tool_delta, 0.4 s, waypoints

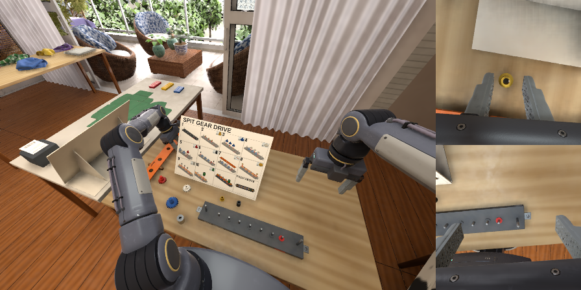R 312 438 271, 0 100 0, 94 0 -35, 110. L -212 653 633, 36 93 -11, -28 0 -96, 34. Base. Camera 1486, 0 71 71, 100 0 0

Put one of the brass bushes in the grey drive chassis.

R500500500500500500500 L486499529 B500500500
